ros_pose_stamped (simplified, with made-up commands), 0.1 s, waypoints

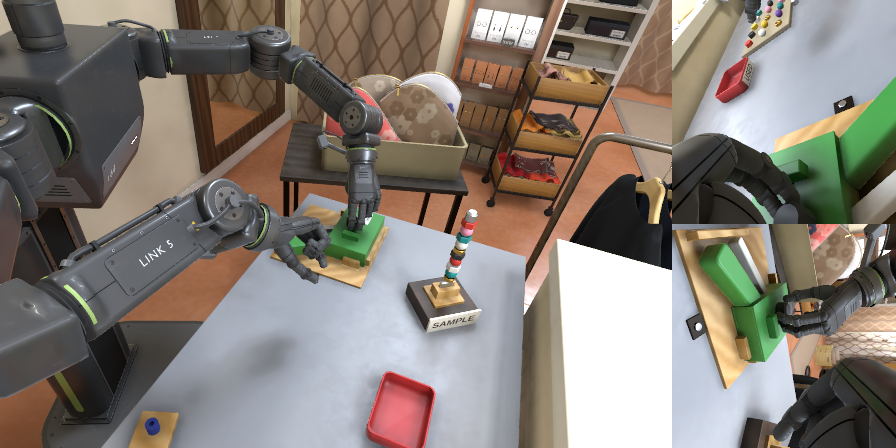R 472 -223 128, 60 -27 -76, 41 91 0, 12, tips 13 22 104, 13 56 105, 5 37 63, -8 34 55, -18 32 50. L 555 -5 58, -1 1 -100, -7 100 2, 30, tips 13 -18 105, 20 -61 105, 5 -60 106, -8 -34 55, -19 -33 49. Base. Camera 439 -676 585, 9 77 -63, 100 -6 8
right_pose: {position: {x: 0.4722, y: -0.2226, z: 0.1277}, orientation: {x: 0.197, y: 0.916, z: -0.075, w: 0.342}}
right_gripper: {position: 0.0118}
right_thumb: {thumb_x: 0.0126, thumb_y: 0.0220, thumb_z: 0.1043}
right_index: {index_x: 0.0129, index_y: 0.0562, index_z: 0.1054}
right_middle: {middle_x: 0.0053, middle_y: 0.0367, middle_z: 0.0628}
right_ring: {ring_x: -0.0082, ring_y: 0.0337, ring_z: 0.0552}
right_little: {little_x: -0.0176, little_y: 0.0324, little_z: 0.0496}
left_pose: {position: {x: 0.5551, y: -0.0051, z: 0.0578}, orientation: {x: 0.033, y: -0.999, z: -0.007, w: 0.002}}
left_gripper: {position: 0.0302}
left_thumb: {thumb_x: 0.0127, thumb_y: -0.0176, thumb_z: 0.1046}
left_index: {index_x: 0.0201, index_y: -0.0605, index_z: 0.1054}
left_middle: {middle_x: 0.0050, middle_y: -0.0604, middle_z: 0.1056}
left_ring: {ring_x: -0.0084, ring_y: -0.0337, ring_z: 0.0552}
left_little: {little_x: -0.0185, little_y: -0.0334, little_z: 0.0487}
base: {forward: 0.0000, left: 0.0000, turn_left: 0.000}

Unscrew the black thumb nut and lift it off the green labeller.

right_pose: {position: {x: 0.4723, y: -0.2229, z: 0.1278}, orientation: {x: 0.197, y: 0.916, z: -0.075, w: 0.342}}
right_gripper: {position: 0.0116}
right_thumb: {thumb_x: 0.0125, thumb_y: 0.0224, thumb_z: 0.1044}
right_index: {index_x: 0.0127, index_y: 0.0568, index_z: 0.1052}
right_middle: {middle_x: 0.0055, middle_y: 0.0367, middle_z: 0.0623}
right_ring: {ring_x: -0.0087, ring_y: 0.0339, ring_z: 0.0556}
right_little: {little_x: -0.0173, little_y: 0.0325, little_z: 0.0496}
left_pose: {position: {x: 0.5544, y: -0.0066, z: 0.0585}, orientation: {x: -0.208, y: -0.978, z: -0.001, w: 0.001}}
left_gripper: {position: 0.0306}
left_thumb: {thumb_x: 0.0120, thumb_y: -0.0172, thumb_z: 0.1046}
left_index: {index_x: 0.0202, index_y: -0.0614, index_z: 0.1054}
left_ring: {ring_x: -0.0084, ring_y: -0.0336, ring_z: 0.0549}
left_little: {little_x: -0.0180, little_y: -0.0330, little_z: 0.0496}
base: {forward: 0.0004, left: -0.0003, turn_left: 0.001}
